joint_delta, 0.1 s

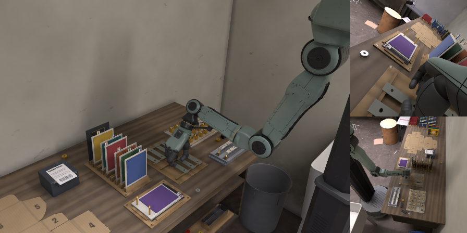R joints -15 13 88 37 -97 -81, 493 236 29, 0 0 -100, -20 98 0, 16, tips 23 31 129, 23 82 130, 8 52 90, -14 48 80. Torso joints 756. Base. Camera -426 928 899, 71 -52 -48, -57 -82 3

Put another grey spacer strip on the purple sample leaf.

R499501494499505498500t500500500i500500500m500501500r500500500 B500500500
